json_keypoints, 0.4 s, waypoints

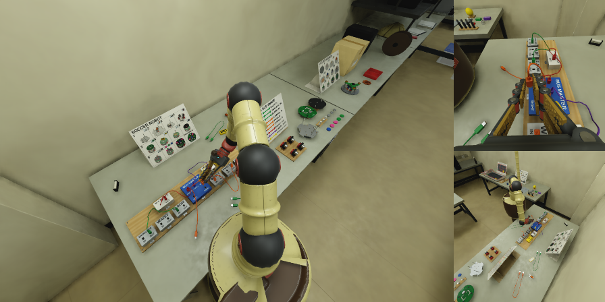R 463 -106 192, -1 81 -59, 100 1 0, 15. Base. Camera 32 136 1084, 44 -42 -80, -69 -72 0
{"arm": {"points": [464.9, -202.7, 263.1, 446.2, -106.3, 192.1, 480.7, -105.8, 192.0]}, "base": [0.0, 0.0, 0.000]}

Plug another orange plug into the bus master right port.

{"arm": {"points": [466.8, -206.2, 261.9, 455.2, -109.6, 191.0, 475.2, -109.3, 191.0]}, "base": [0.0, 0.2, 0.000]}
